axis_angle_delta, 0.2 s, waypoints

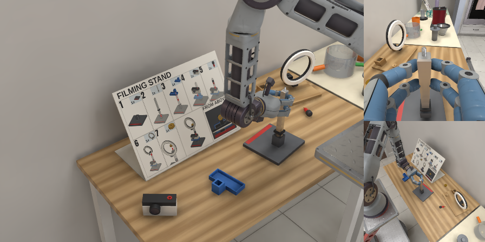R 557 34 195, 15 -93 -34, -99 -16 0, 12, tips 18 -13 145, 18 15 145, -18 14 145, -18 -14 145. Camera -223 996 1030, 65 -47 -60, -60 -80 -2

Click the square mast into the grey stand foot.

position: 0.0 0.0 0.0; rotation: 0.59 0.76 0.28 0.1; gripper: 1.5; thumb: 0.0 -0.2 0.0; index: 0.0 0.2 0.0; middle: 0.0 0.2 0.0; ring: 0.0 -0.2 0.0
